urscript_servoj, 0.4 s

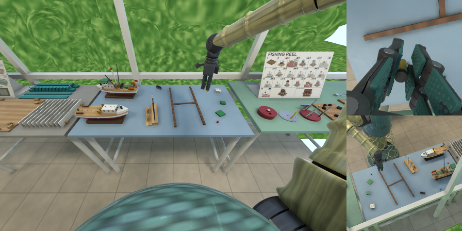R joints 150 29 16 102 -40 -59 -33, 731 -320 1028, 0 0 -100, 84 -54 0, 15. Torso joints 557. Base. Camera 131 -14 1408, 70 -12 -71, -16 -99 0
servoj([2.6134, 0.5105, 0.2829, 1.7826, -0.6958, -1.0320, -0.5835])
rq_move(221)
set_torso([0.557])
set_base([0.000, 0.000, 0.0000])

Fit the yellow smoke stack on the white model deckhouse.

servoj([2.5644, 0.4508, 0.4338, 1.7876, -0.7029, -1.0540, -0.7287])
rq_move(255)
